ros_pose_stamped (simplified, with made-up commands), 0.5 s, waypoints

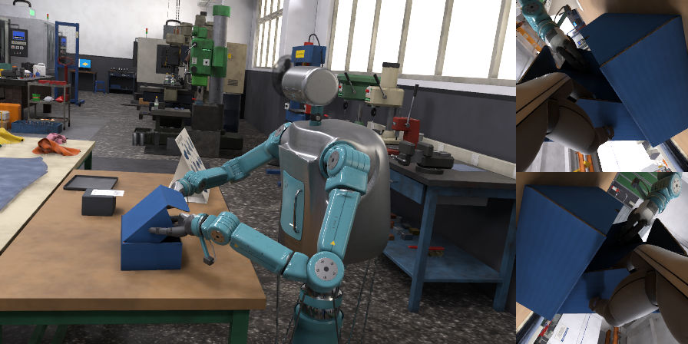R 590 -123 117, 97 16 -20, -15 99 4, 0, tips 16 42 121, 20 54 123, 5 55 123. L 592 113 118, 97 -16 -19, 15 99 -4, 0, tips 15 -42 121, 21 -54 124, 5 -55 123. Base. Camera 713 1450 577, -29 -94 -20, -96 27 9
right_pose: {position: {x: 0.5904, y: -0.1232, z: 0.1173}, orientation: {x: -0.045, y: 0.773, z: 0.064, w: 0.629}}
right_gripper: {position: 0.0000}
right_thumb: {thumb_x: 0.0157, thumb_y: 0.0416, thumb_z: 0.1215}
right_index: {index_x: 0.0199, index_y: 0.0536, index_z: 0.1235}
right_middle: {middle_x: 0.0050, middle_y: 0.0552, middle_z: 0.1226}
left_pose: {position: {x: 0.5915, y: 0.1133, z: 0.1178}, orientation: {x: 0.045, y: 0.771, z: -0.065, w: 0.631}}
left_gripper: {position: 0.0000}
left_thumb: {thumb_x: 0.0147, thumb_y: -0.0419, thumb_z: 0.1213}
left_index: {index_x: 0.0213, index_y: -0.0535, index_z: 0.1236}
left_middle: {middle_x: 0.0050, middle_y: -0.0555, middle_z: 0.1234}
base: {forward: 0.0000, left: 0.0000, turn_left: 0.000}

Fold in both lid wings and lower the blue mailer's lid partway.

right_pose: {position: {x: 0.5926, y: -0.1232, z: 0.1146}, orientation: {x: -0.049, y: 0.775, z: 0.059, w: 0.628}}
right_thumb: {thumb_x: 0.0183, thumb_y: 0.0616, thumb_z: 0.1122}
right_index: {index_x: 0.0194, index_y: 0.0385, index_z: 0.1165}
right_middle: {middle_x: 0.0050, middle_y: 0.0537, middle_z: 0.1221}
left_pose: {position: {x: 0.5924, y: 0.1123, z: 0.1146}, orientation: {x: 0.050, y: 0.774, z: -0.062, w: 0.628}}
left_thumb: {thumb_x: 0.0182, thumb_y: -0.0520, thumb_z: 0.1178}
left_index: {index_x: 0.0205, index_y: -0.0410, index_z: 0.1176}
left_middle: {middle_x: 0.0050, middle_y: -0.0536, middle_z: 0.1226}
base: {forward: 0.0000, left: -0.0002, turn_left: 0.000}
